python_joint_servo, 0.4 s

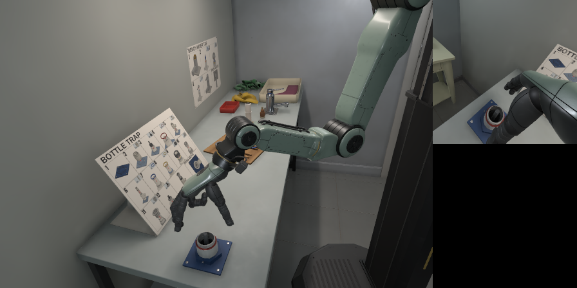R joints -25 13 101 -2 -75 26, 608 273 114, -3 25 -97, 100 5 -1, 115, tips 19 -13 147, 30 124 149, 8 122 150, -13 49 80. Torso joints 735. Base. Camera 487 779 617, 11 -88 -47, -99 -7 -10
arm.servo_j([-0.433, 0.222, 1.762, -0.036, -1.310, 0.462])
arm.gripper.move(0.115)
arm.move_thumb(0.019, -0.013, 0.147)
arm.move_index(0.030, 0.124, 0.149)
arm.move_middle(0.008, 0.122, 0.150)
arm.move_ring(-0.013, 0.049, 0.080)
torso.move(0.735)
base.move(0.000, 0.000, 0.000)

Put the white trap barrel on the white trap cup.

arm.servo_j([-0.421, 0.212, 1.778, -0.028, -1.316, 0.451])
arm.gripper.move(0.112)
arm.move_thumb(0.019, -0.009, 0.148)
arm.move_index(0.031, 0.119, 0.150)
arm.move_middle(0.008, 0.120, 0.150)
arm.move_ring(-0.013, 0.049, 0.079)
